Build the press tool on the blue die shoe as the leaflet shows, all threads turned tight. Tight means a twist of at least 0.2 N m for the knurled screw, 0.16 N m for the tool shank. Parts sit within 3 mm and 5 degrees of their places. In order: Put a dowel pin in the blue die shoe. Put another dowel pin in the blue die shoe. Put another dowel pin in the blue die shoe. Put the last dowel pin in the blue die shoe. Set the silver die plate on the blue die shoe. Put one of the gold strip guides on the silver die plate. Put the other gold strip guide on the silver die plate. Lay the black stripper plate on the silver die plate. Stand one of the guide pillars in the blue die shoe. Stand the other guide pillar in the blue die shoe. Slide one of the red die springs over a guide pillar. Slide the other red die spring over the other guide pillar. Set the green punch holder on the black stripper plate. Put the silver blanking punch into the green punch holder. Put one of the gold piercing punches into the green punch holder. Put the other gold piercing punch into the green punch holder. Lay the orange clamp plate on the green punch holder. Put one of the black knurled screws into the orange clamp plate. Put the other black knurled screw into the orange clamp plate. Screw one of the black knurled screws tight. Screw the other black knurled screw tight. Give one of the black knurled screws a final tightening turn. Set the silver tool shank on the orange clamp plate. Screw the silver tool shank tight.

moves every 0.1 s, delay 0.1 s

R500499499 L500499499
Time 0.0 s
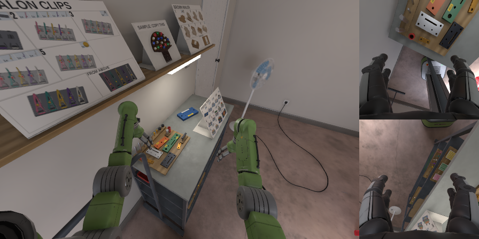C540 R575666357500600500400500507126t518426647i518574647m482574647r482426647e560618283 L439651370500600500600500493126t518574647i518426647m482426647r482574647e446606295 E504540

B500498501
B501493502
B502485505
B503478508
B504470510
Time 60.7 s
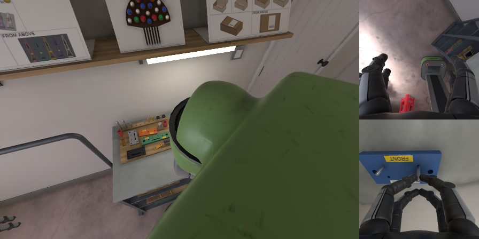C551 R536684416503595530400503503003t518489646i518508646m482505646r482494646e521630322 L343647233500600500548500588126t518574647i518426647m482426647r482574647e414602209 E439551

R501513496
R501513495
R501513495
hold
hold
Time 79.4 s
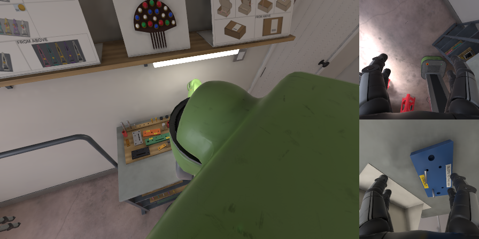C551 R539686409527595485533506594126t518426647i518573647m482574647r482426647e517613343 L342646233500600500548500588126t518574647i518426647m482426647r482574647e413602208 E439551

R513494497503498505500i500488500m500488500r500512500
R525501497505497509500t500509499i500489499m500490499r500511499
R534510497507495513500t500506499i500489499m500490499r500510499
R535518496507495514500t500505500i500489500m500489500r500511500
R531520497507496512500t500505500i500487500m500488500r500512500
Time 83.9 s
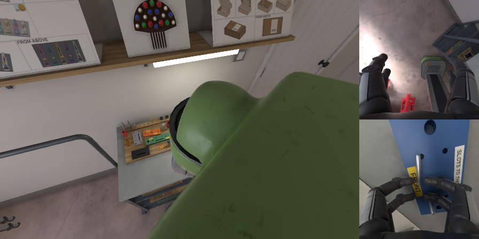C551 R557704409503600499524500597015t518485630i518516630m482516630r482484630e533613341 L342646233500600500548500588126t518574647i518426647m482426647r482574647e413602208 E439551

R500500498t500503500i500495500m500495500r500505500
Rt500503500i500496500m500495500r500505500
R500501498i500496500m500495500r500505500
Rt500503500i500496500m500495500r500505500
Rt500498500i500501500m500495500r500505500
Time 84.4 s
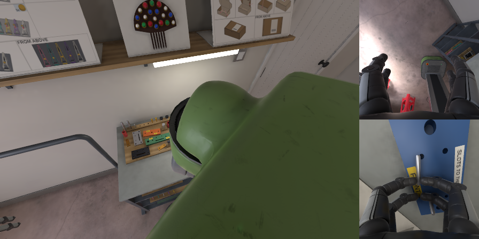C551 R557704409502600499524500597004t518490630i518510630m482509630r482491630e533612341 L342646233500600500548500588126t518574647i518426647m482426647r482574647e413602208 E439551

Rt500499500i500499500m500499499r500501499
Rt500501499i500496498m500497497r500503497
R500500499t500504498i500494497m500496496r500504496
Ri500495498
Rm500495498r500505498
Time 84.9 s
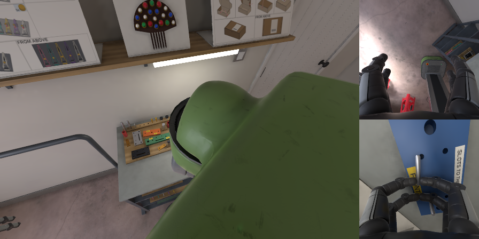C551 R557704409502600499524500597003t518490629i518508629m482506629r482494629e534612342 L342646233500600500548500588126t518574647i518426647m482426647r482574647e413602208 E439551

Rt500503499
R500500498
Ri500495498
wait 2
R500496498
R500492498
R501490499
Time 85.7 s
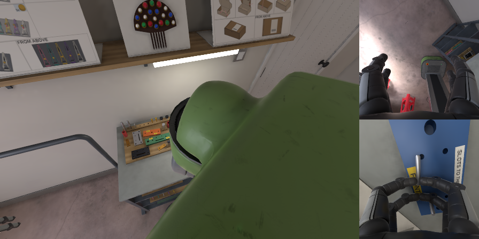C551 R556704409502600499524500597002t518490629i518508629m482506629r482494629e533613341 L342646233500600500548500588126t518574647i518426647m482426647r482574647e413602208 E439551

R500489499
R500489498
R500489498
hold
hold
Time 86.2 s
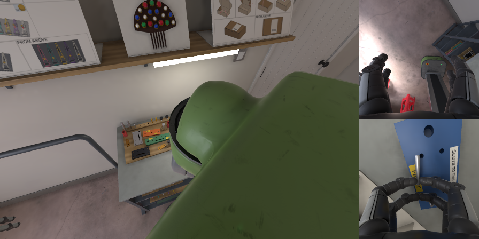C551 R556699409503600499524500597002t518490630i518508630m482506629r482494629e532616338 L342646233500600500548500588126t518574647i518426647m482426647r482574647e413602208 E439551

hold
hold
R499488498500499499500
R496477499500498498500
R485472500499495495500
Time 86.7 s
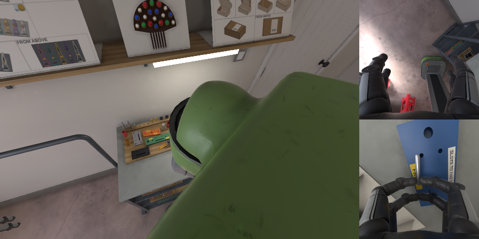C551 R556696409504600499523500597002t518490630i518508630m482506629r482494629e532617337 L342646233500600500548500588126t518574647i518426647m482426647r482574647e413602208 E439551

R474474501498491491500
R466484502498489488500
R463495501498488486500
R462502497498487486500
R462504492499487486500
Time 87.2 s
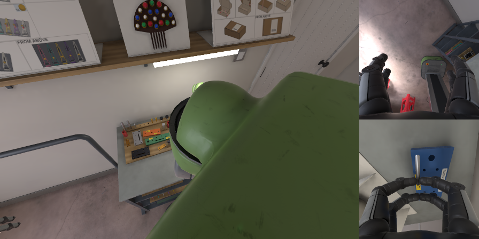C551 R543687410521598499507500600002t518490630i518508630m482506629r482494629e520622334 L342646233500600500548500588126t518574647i518426647m482426647r482574647e413602208 E439551

R461504486501487486500
R460503479501487486500
R460503472502487487500
R459506468502487487500
R460511467503488487500
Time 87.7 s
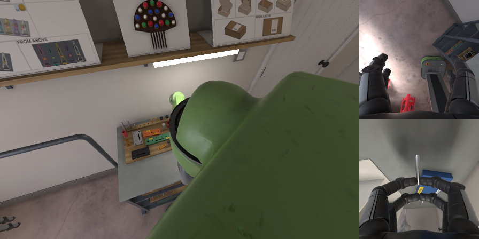C551 R521690400546588510480500598002t518490630i518508630m482506629r482494629e506632320 L342646233500600500548500588126t518574647i518426647m482426647r482574647e413602208 E439551

R464515469503489488500
R475519477502492492500
R487520487501496496500
R495513495
hold
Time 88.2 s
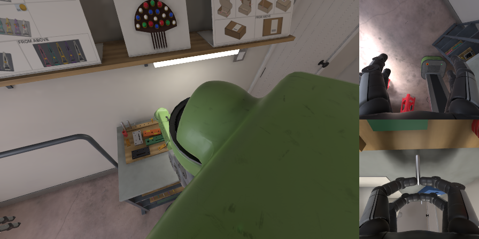C551 R507698390557579521466500594002t518490630i518508630m482506629r482494629e501639306 L342646233500600500548500588126t518574647i518426647m482426647r482574647e413602208 E439551

R501500499
hold
hold
hold
R498499498
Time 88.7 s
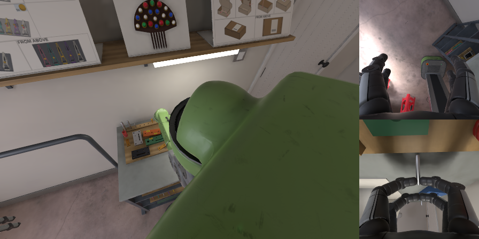C551 R507699389557580520466500594002t518490630i518508630m482506629r482494629e501639306 L342646233500600500548500588126t518574647i518426647m482426647r482574647e413602208 E439551

R496499498
R496498498
R498496498
R498496498
R497496498
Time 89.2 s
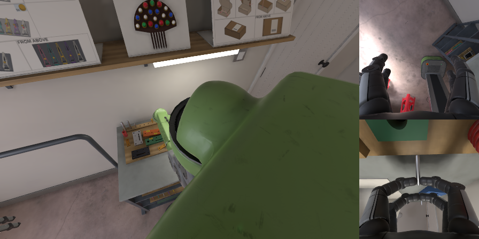C551 R505698389557580520466500594002t518490630i518508630m482506629r482494629e500639305 L342646233500600500548500588126t518574647i518426647m482426647r482574647e413602208 E439551

R497495498
R498496498
R498496498
R497496498
R497496498
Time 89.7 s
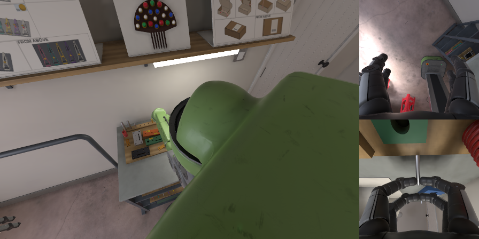C551 R504696388557580520466500594002t518490630i518508630m482506629r482494629e500639305 L342646233500600500548500588126t518574647i518426647m482426647r482574647e413602208 E439551

R497496498
R498497498499500502500
R498497499498500505500
R498498499497500508500
R499498498497500510500
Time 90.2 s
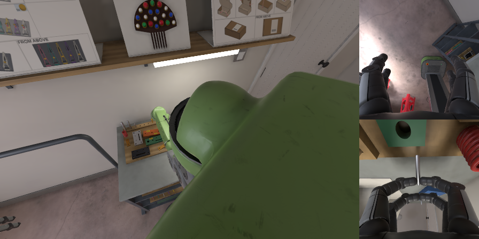C551 R502695388553583519466500594002t518490630i518508630m482506629r482494629e500639305 L342646233500600500548500588126t518574647i518426647m482426647r482574647e413602208 E439551

R499499498496500511500
R499499499496500512500
R498499498496500512500
R498499498496500512500
R498499499496500512500
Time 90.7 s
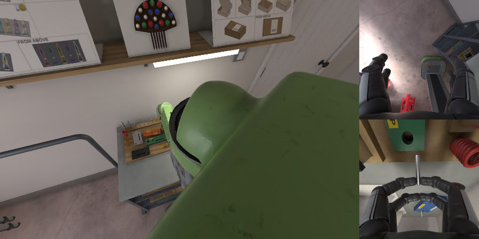C551 R500695387534593512466500594002t518490630i518508630m482506629r482494629e503638306 L342646233500600500548500588126t518574647i518426647m482426647r482574647e413602208 E439551

R498500499496500512500
R498500498496500511500t500504499i500494497
R499500498496500510500
R501500499498500507500
R503498500
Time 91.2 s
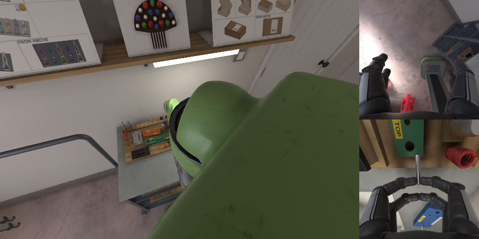C551 R498696386515599505466500594002t518490630i518508630m482506629r482494629e506638307 L342646233500600500548500588126t518574647i518426647m482426647r482574647e413602208 E439551

R503490499
R502482499
R502486499
hold
hold
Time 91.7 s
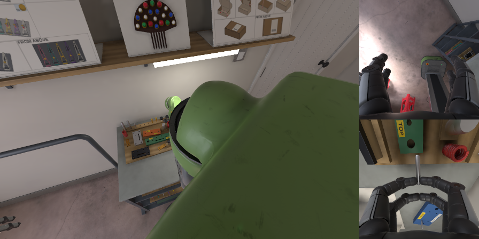C551 R499691386514599506466500594002t518491630i518508630m482506629r482494629e506637308 L342646233500600500548500588126t518574647i518426647m482426647r482574647e413602208 E439551

R500499500
hold
R501499499501500497500
R501500498502500493500
R500502497504500489500
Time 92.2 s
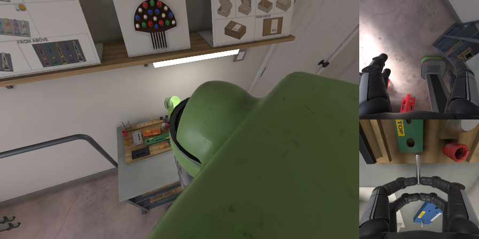C551 R499691387517598506466500594002t518491630i518508630m482506629r482494629e506637308 L342646233500600500548500588126t518574647i518426647m482426647r482574647e413602208 E439551

R499503496505500486500
R499503496506500484500
R500504497506500484500
R500506497506500484500
R500506497505500484500
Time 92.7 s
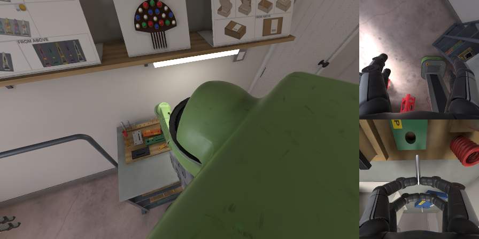C551 R500693386543589515466500594002t518491630i518508630m482506629r482494629e502638305 L342646233500600500548500588126t518574647i518426647m482426647r482574647e413602208 E439551

R500507497504500487500
R500507499504500492500
R500504499
R501501498501500499500
R501499499
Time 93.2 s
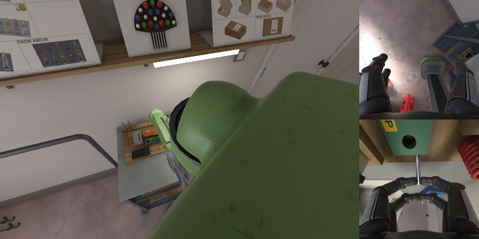C551 R500696385557580520466500594002t518491630i518508630m482506629r482494629e499639304 L342646233500600500548500588126t518574647i518426647m482426647r482574647e413602208 E439551

hold
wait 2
R500500499
R501500500
R501500500
hold
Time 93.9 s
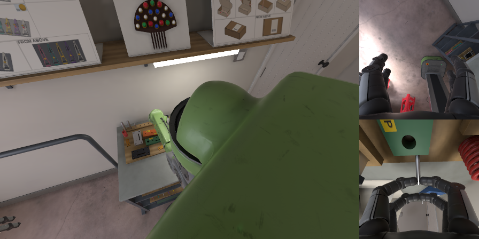C551 R500696386557580521466500594002t518491630i518508630m482506629r482494629e499639304 L342646233500600500548500588126t518574647i518426647m482426647r482574647e413602208 E439551

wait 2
R498499498
R496499497
R496498498
R498496498
R498495498
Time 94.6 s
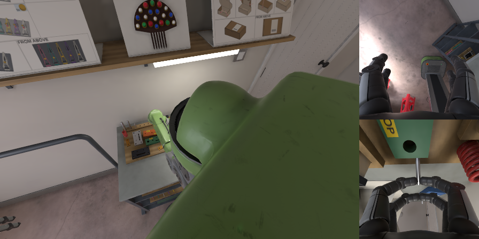C551 R499696385557580521466500594002t518491630i518508630m482506629r482494629e499639304 L342646233500600500548500588126t518574647i518426647m482426647r482574647e413602208 E439551

R498496498
R498497498
R498497498
R497496498
R497496498
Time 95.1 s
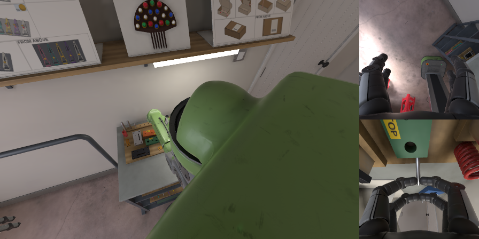C551 R497694385557580521466500594002t518490631i518508631m482506629r482494629e498639304 L342646233500600500548500588126t518574647i518426647m482426647r482574647e413602208 E439551

R497496498
R498497498
R498497498499500502500
R498498498498500505500
R498498498497500508500
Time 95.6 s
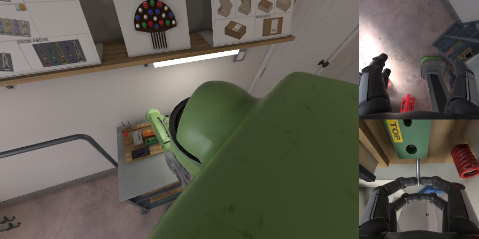C551 R496693384557580521466500594002t518490631i518508631m482506629r482494629e498639304 L342646233500600500548500588126t518574647i518426647m482426647r482574647e413602208 E439551

R498499498496500511500
R498498499496500512500
R498499499496500512500
R498500498496500512500
R498500498496501512500
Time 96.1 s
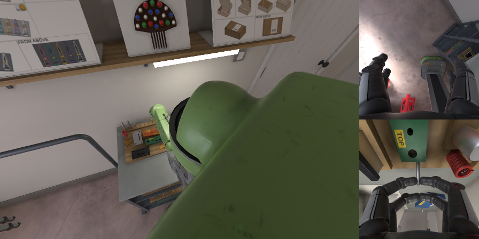C551 R494693383540590515466500594002t518490631i518508631m482506629r482494629e501638304 L342646233500600500548500588126t518574647i518426647m482426647r482574647e413602208 E439551

R498499498496501511500
R498500498496500511500
R498500498496500512500
R498500499496500511500t500502499i500495497m500497499r500503499
R500500499498500507500i500496498m500498500r500502500
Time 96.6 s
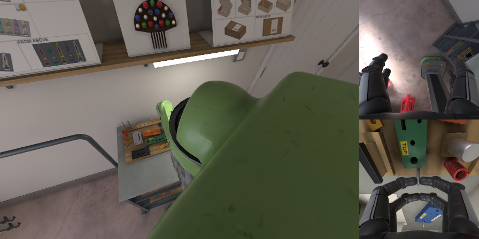C551 R491694382520598507467500594002t518490631i518508631m482506629r482494629e504638305 L342646233500600500548500588126t518574647i518426647m482426647r482574647e413602208 E439551

R502498500
R503490500
R503482500500500500500
R502486499
hold
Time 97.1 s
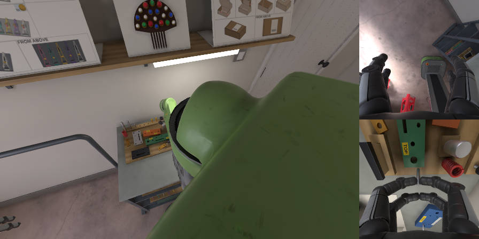C551 R492690383514599505466500594002t518490631i518508631m482506631r482493631e505638306 L342646233500600500548500588126t518574647i518426647m482426647r482574647e413602208 E439551

hold
hold
R506494504500501500500
R512489511500503499500
R522489521500507499500
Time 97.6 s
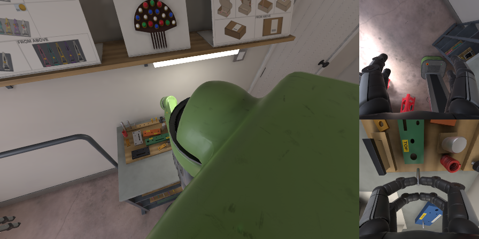C551 R493688384514599505468500595002t518490631i518508631m482506631r482493631e505637307 L342646233500600500548500588126t518574647i518426647m482426647r482574647e413602208 E439551

R530493528501510498500
R535496533501511498500
R537498534501511497500
R539497533501512497500t500503498m500496498r500504498
R541497530501513497500i500495497m500496497r500504497
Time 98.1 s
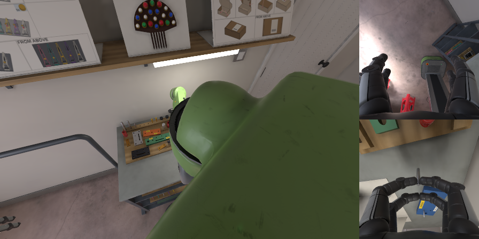C551 R508685399518598502484501599002t518490631i518508631m482506631r482493631e507631321 L342646233500600500548500588126t518574647i518426647m482426647r482574647e413602208 E439551

R544497526502514497500m500495497r500505497
R547498520502515497500i500494497
R548499513501515496500t500504497i500494496m500495497r500505497
R548499508501515496500t500505497i500493496m500494497r500506497
R542502505501513497500
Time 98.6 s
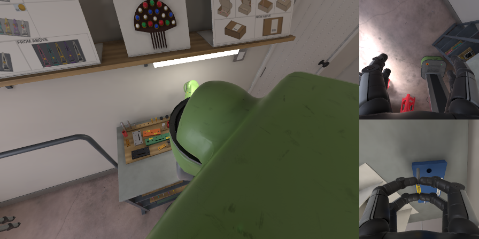C551 R534685412524597497513500599002t518490631i518508630m482506630r482494630e515621336 L342646233500600500548500588126t518574647i518426647m482426647r482574647e413602208 E439551

R532505503501511498500
R518506501500506498500
R508504499
R502502498501501499500
R500501498
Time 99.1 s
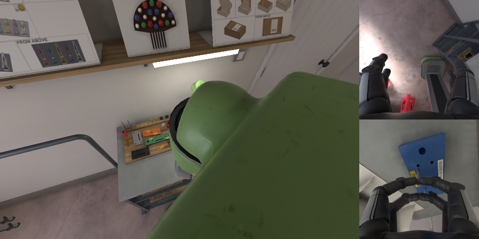C551 R546688413527596493526500597002t518490631i518508630m482506630r482494630e520615342 L342646233500600500548500588126t518574647i518426647m482426647r482574647e413602208 E439551

hold
hold
hold
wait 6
R500498498
hold
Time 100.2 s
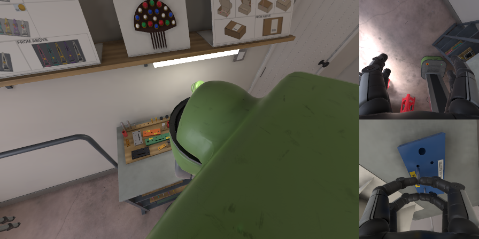C551 R546688413527596494526499596002t518490631i518508630m482506630r482494630e521615341 L342646233500600500548500588126t518574647i518426647m482426647r482574647e413602208 E439551

hold
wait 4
R501501499
R501503499500500499500
R500504498
R500504498
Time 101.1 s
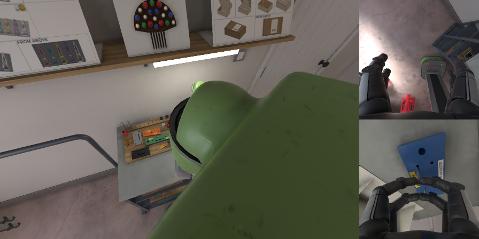C551 R546689413527596494527499596002t518490631i518508630m482506630r482494630e520615342 L342646233500600500548500588126t518574647i518426647m482426647r482574647e413602208 E439551

R500504498
R501503498
hold
R501500499
R500501499
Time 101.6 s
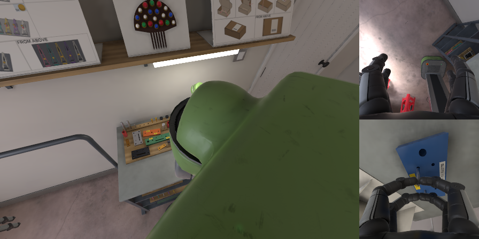C551 R546691413528596494526499596002t518490631i518508630m482506630r482494630e520615342 L342646233500600500548500588126t518574647i518426647m482426647r482574647e413602208 E439551

R500502498
R500502498
R500501498
hold
hold
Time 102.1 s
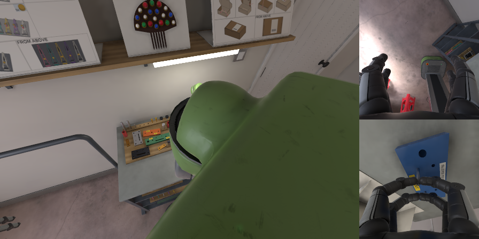C551 R546693413528596494526499596002t518490631i518508630m482506630r482494630e520614342 L342646233500600500548500588126t518574647i518426647m482426647r482574647e413602208 E439551

hold
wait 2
R500503498
R500507498
R500508498
R501506499500500499500t500504497i500495498m500495498r500504498
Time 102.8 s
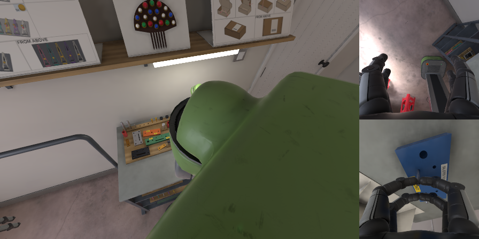C551 R546695413528596493526499596002t518490631i518508630m482506630r482494630e520614343 L342646233500600500548500588126t518574647i518426647m482426647r482574647e413602208 E439551

R501504498t500501499i500498499m500498499r500502499
Rt500499500i500501500m500501500r500499500
Rt500498500r500499500
Rt500497501i500502500m500502500r500498500
R500499499t500497500i500503500m500503499r500498499
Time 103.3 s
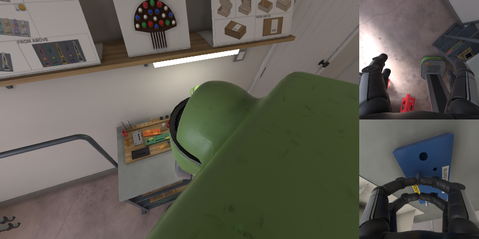C551 R546697413529596493526499596003t518489631i518509630m482507630r482493630e521612344 L342646233500600500548500588126t518574647i518426647m482426647r482574647e413602208 E439551

Rt500495500i500506500m500507500r500493500
Ri500506500m500508500r500492500
Ri500505500
hold
hold
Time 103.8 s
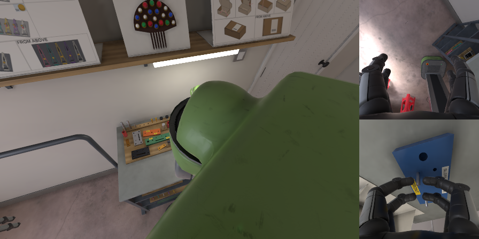C551 R546697413529596493526499596015t518484631i518515630m482515630r482485630e520612344 L342646233500600500548500588126t518574647i518426647m482426647r482574647e413602208 E439551

hold
R501497498
R501490498
R500483498
R500479498
R500480498
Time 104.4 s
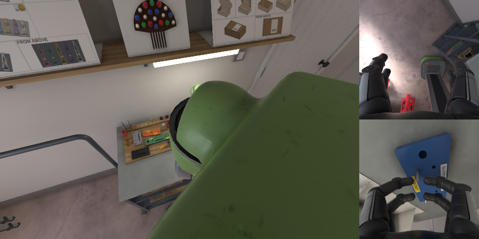C551 R546693413529596494526499596017t518483631i518516630m482516630r482484630e520614342 L342646233500600500548500588126t518574647i518426647m482426647r482574647e413602208 E439551

R501487498
hold
hold
hold
R500486499
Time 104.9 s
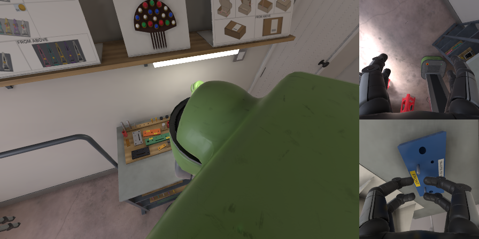C551 R546688413529596493526499596017t518483631i518516630m482516630r482484630e520615341 L342646233500600500548500588126t518574647i518426647m482426647r482574647e413602208 E439551

R500474499
R500469498
R500472497
R500482498
hold
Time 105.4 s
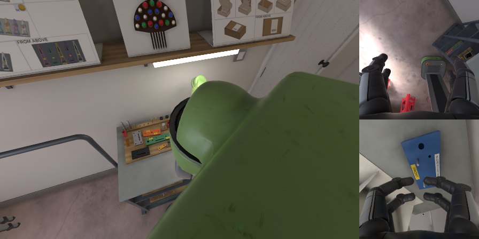C551 R546677413529596494526498596017t518483631i518516630m482516630r482484630e520616340 L342646233500600500548500588126t518574647i518426647m482426647r482574647e413602208 E439551

hold
hold
hold
Rt500494506i500507506m500507506r500493506
Rt500477515i500524516m500525516r500475516
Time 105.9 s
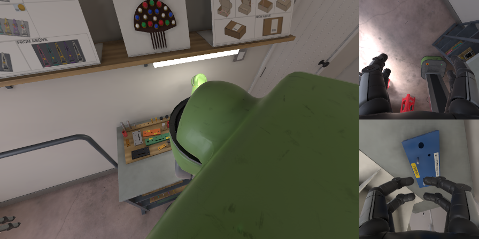C551 R546676413529596493526499596017t518483631i518516630m482516630r482484630e520615340 L342646233500600500548500588126t518574647i518426647m482426647r482574647e413602208 E439551

Rt500459516i500545517m500545517r500455517
Rt500455510i500550510m500550510r500450510
Rt500465502
Rt500480499i500518498m500518498r500482498
Rt500491498i500506498
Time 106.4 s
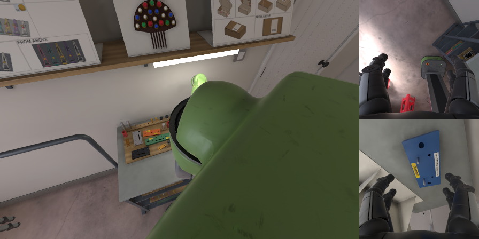C551 R546676413529596493526499596117t518435648i518568648m482568648r482432648e520615340 L342646233500600500548500588126t518574647i518426647m482426647r482574647e413602208 E439551

Rt500497499
B501501500
B506507500
B516518500
B526529500
